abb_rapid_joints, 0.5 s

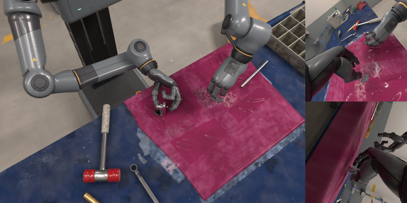R joints 53 33 -85 109 -19 -83 24, 560 8 26, 75 -54 -38, 58 81 0, 28, tips 17 24 123, 26 69 124, 6 69 125, -13 41 67. L joints 66 67 -59 94 109 -60 -35, 618 181 83, -1 0 -100, -34 94 0, 25, tips 17 -26 124, 25 -68 125, 6 -68 124, -13 -40 67. Torso joints 630. Camera 873 -242 862, -38 24 -89, 54 84 0
T_ROB_R: MoveAbsJ [52.8,32.8,-85.3,108.7,-19.2,-83.1,23.9], vmax, fine, tool0;
T_ROB_R: g_MoveTo 28.1;
T_ROB_R: Set_thumb [17.0,24.2,123.2];
T_ROB_R: Set_index [25.5,68.7,124.5];
T_ROB_R: Set_middle [5.6,69.0,124.7];
T_ROB_R: Set_ring [-13.1,40.6,66.8];
T_ROB_L: MoveAbsJ [65.9,67.4,-59.3,94.2,109.5,-60.4,-35.1], vmax, fine, tool0;
T_ROB_L: g_MoveTo 25.0;
T_ROB_L: Set_thumb [16.7,-26.2,123.6];
T_ROB_L: Set_index [25.4,-67.9,125.0];
T_ROB_L: Set_middle [5.6,-67.6,124.5];
T_ROB_L: Set_ring [-13.1,-40.0,66.8];
Set_torso [630.3];

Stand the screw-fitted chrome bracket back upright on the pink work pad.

T_ROB_R: MoveAbsJ [52.8,33.1,-85.2,108.4,-19.2,-82.5,24.0], vmax, fine, tool0;
T_ROB_R: g_MoveTo 19.9;
T_ROB_R: Set_thumb [17.0,28.2,123.2];
T_ROB_R: Set_index [25.5,64.7,124.5];
T_ROB_R: Set_middle [5.6,64.0,124.7];
T_ROB_R: Set_ring [-13.2,40.6,66.9];
T_ROB_L: g_MoveTo 25.1;
T_ROB_L: Set_thumb [16.8,-26.2,123.6];
T_ROB_L: Set_middle [5.6,-67.7,124.4];
T_ROB_L: Set_ring [-13.2,-39.9,66.8];
